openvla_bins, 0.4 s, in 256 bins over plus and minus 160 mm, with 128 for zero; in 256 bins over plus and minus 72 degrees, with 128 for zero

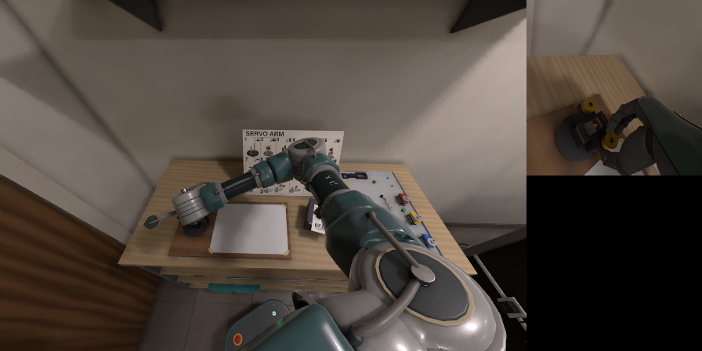R -239 135 637, 0 64 77, -46 -68 57, 31, tips 15 24 125, 24 70 126, 6 70 126, -10 41 59, -22 40 53. Base. Head -29 50. Camera 703, 0 -64 -77

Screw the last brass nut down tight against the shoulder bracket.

130 129 128 127 81 70 81 129 128 128 128 128 128 128 127 128 128 127 132 128 128 129 128 128 128 128 128
